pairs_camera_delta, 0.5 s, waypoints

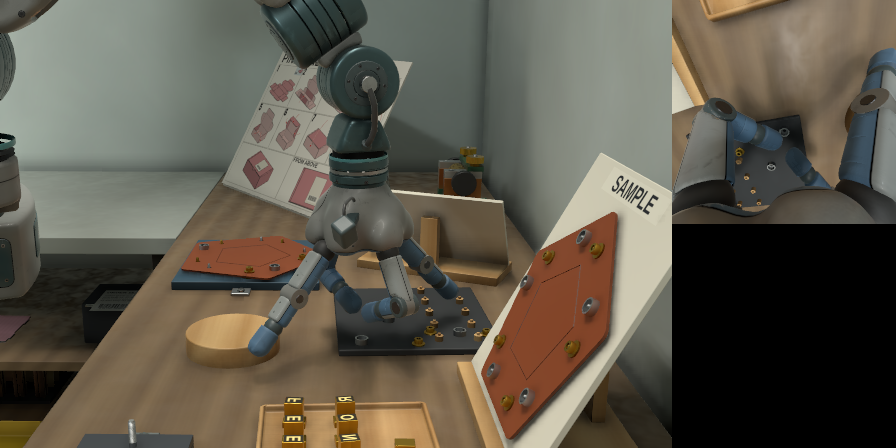R 27 110 884, 3 96 27, -58 -21 79, 13, tips 0 -16 127, 124 0 138, 0 16 127, -124 0 138. Base. Camera 358, 0 -97 -26

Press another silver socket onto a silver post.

position x=+0 y=+12 z=+3 rotation rx=+0.1 ry=+0.1 rz=+0.1 grip=+1 thumb thumb_x=+0 thumb_y=+0 thumb_z=+0 index index_x=+0 index_y=+0 index_z=+0 middle middle_x=+0 middle_y=+0 middle_z=+0 ring ring_x=+1 ring_y=+0 ring_z=+0 | base forward=+0 left=+0 turn_left=+0.0
